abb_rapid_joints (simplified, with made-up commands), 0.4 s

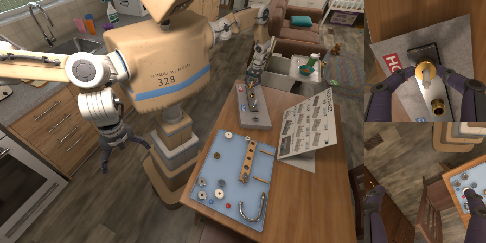R joints 150 49 -129 127 -76 34 69, 296 -336 1164, 0 0 -100, 0 100 0, 126, tips 0 -74 146, 0 74 147. L joints 35 99 -112 83 -13 14 -62, 39 672 835, 0 0 -100, 82 57 0, 29, tips 0 24 145, 0 -22 146. Torso joints 598. Base. Camera 633 -340 1663, -55 36 -76, 57 82 -2
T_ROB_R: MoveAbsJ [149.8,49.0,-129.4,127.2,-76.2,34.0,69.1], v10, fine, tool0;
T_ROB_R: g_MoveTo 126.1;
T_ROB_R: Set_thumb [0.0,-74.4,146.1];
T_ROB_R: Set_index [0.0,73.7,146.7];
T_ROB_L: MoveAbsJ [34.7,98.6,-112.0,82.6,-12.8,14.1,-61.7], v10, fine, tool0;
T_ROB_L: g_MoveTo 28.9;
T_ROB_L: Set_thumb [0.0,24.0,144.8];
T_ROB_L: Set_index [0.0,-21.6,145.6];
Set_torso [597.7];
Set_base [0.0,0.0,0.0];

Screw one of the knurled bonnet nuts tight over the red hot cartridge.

T_ROB_R: Set_index [0.0,73.6,146.8];
T_ROB_L: MoveAbsJ [26.1,98.2,-105.7,82.4,-10.4,14.8,-113.4], v100, fine, tool0;
T_ROB_L: g_MoveTo 14.2;
T_ROB_L: Set_thumb [0.0,4.3,137.3];
T_ROB_L: Set_index [0.0,6.3,133.1];
Set_base [-0.1,0.2,0.0];
